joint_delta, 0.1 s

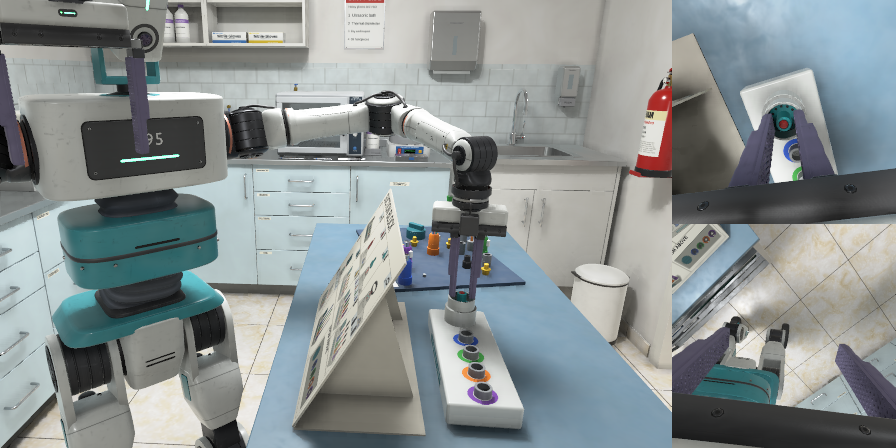R joints 124 34 -76 98 -53 115 -103, 345 -140 405, 0 0 -100, 0 -100 0, 128. L joints 108 63 -117 81 -80 80 -36, 495 446 104, 0 0 -100, 79 62 0, 25. Torso joints 394. Base. Camera 1002 -264 495, -75 59 -30, 62 79 1

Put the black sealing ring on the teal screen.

R501500500499501501500500 L557512480514512532498500 B500500500
